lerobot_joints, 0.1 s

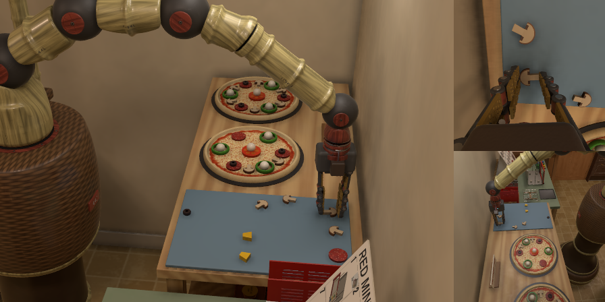R joints -8 57 20 51 0 51 86, 798 108 34, 1 0 -100, -98 -21 -1, 34. Torso joints 335. Base. Camera 827 -1168 1042, -19 81 -56, 97 22 0
{"j1.pos": -7.9, "j2.pos": 56.9, "j3.pos": 19.9, "j4.pos": 51.4, "j5.pos": 0.0, "j6.pos": 50.9, "j7.pos": 85.7, "grip.pos": 26, "t1.pos": 335.4, "forward.pos": 0.0, "left.pos": 0.0, "turn_left.pos": 0.0}

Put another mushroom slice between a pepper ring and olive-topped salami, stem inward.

{"j1.pos": -7.9, "j2.pos": 56.1, "j3.pos": 19.7, "j4.pos": 51.8, "j5.pos": 0.0, "j6.pos": 51.4, "j7.pos": 85.7, "grip.pos": 25, "t1.pos": 335.4, "forward.pos": 0.0, "left.pos": 0.0, "turn_left.pos": 0.0}
